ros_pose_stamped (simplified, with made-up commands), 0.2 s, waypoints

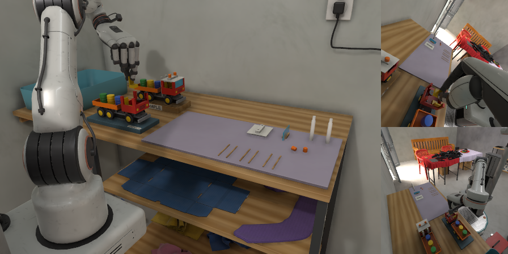R 546 258 194, -2 -7 -100, -7 -99 7, 0, tips 21 57 176, 23 77 179, 9 64 89, -14 60 80, -31 60 73. Base. Camera -258 -545 465, 76 51 -40, 55 -84 -3
pose: {position: {x: 0.5459, y: 0.2578, z: 0.1941}, orientation: {x: 0.999, y: -0.037, z: -0.007, w: 0.036}}
gripper: {position: 0.0000}
thumb: {thumb_x: 0.0211, thumb_y: 0.0566, thumb_z: 0.1762}
index: {index_x: 0.0232, index_y: 0.0770, index_z: 0.1786}
middle: {middle_x: 0.0092, middle_y: 0.0637, middle_z: 0.0891}
ring: {ring_x: -0.0140, ring_y: 0.0603, ring_z: 0.0799}
little: {little_x: -0.0312, little_y: 0.0597, little_z: 0.0726}
base: {forward: 0.0000, left: 0.0000, turn_left: 0.000}

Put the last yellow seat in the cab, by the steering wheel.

pose: {position: {x: 0.5465, y: 0.2646, z: 0.1664}, orientation: {x: 0.999, y: -0.036, z: -0.007, w: 0.032}}
thumb: {thumb_x: 0.0224, thumb_y: 0.0722, thumb_z: 0.1706}
index: {index_x: 0.0255, index_y: 0.0606, index_z: 0.1726}
middle: {middle_x: 0.0092, middle_y: 0.0637, middle_z: 0.0889}
ring: {ring_x: -0.0142, ring_y: 0.0606, ring_z: 0.0798}
little: {little_x: -0.0307, little_y: 0.0597, little_z: 0.0724}
base: {forward: 0.0000, left: -0.0002, turn_left: 0.000}
